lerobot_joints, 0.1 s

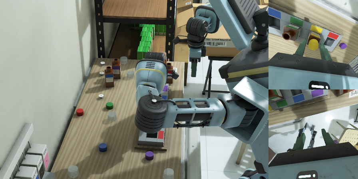R joints 139 15 -90 106 -69 90 -119, 398 -4 180, -1 0 -100, 50 -86 0, 56. L joints 134 57 -95 121 101 -93 -79, 431 255 126, 0 0 -100, -60 80 0, 46. Torso joints 383. Base. Camera -324 1384 1102, 50 -67 -55, -80 -60 -1
{"right_j1.pos": 139.4, "right_j2.pos": 15.4, "right_j3.pos": -90.2, "right_j4.pos": 106.4, "right_j5.pos": -69.0, "right_j6.pos": 89.6, "right_j7.pos": -119.2, "right_grip.pos": 51, "left_j1.pos": 133.5, "left_j2.pos": 57.2, "left_j3.pos": -94.7, "left_j4.pos": 120.7, "left_j5.pos": 100.9, "left_j6.pos": -92.7, "left_j7.pos": -79.5, "left_grip.pos": 42, "t1.pos": 383.5, "forward.pos": 0.0, "left.pos": 0.0, "turn_left.pos": 0.0}

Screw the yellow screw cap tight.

{"right_j1.pos": 139.4, "right_j2.pos": 15.3, "right_j3.pos": -90.2, "right_j4.pos": 106.5, "right_j5.pos": -69.0, "right_j6.pos": 89.6, "right_j7.pos": -119.2, "right_grip.pos": 51, "left_j1.pos": 133.4, "left_j2.pos": 57.3, "left_j3.pos": -94.5, "left_j4.pos": 120.7, "left_j5.pos": 100.9, "left_j6.pos": -92.8, "left_j7.pos": -66.9, "left_grip.pos": 23, "t1.pos": 383.5, "forward.pos": -0.1, "left.pos": -0.2, "turn_left.pos": 0.0}
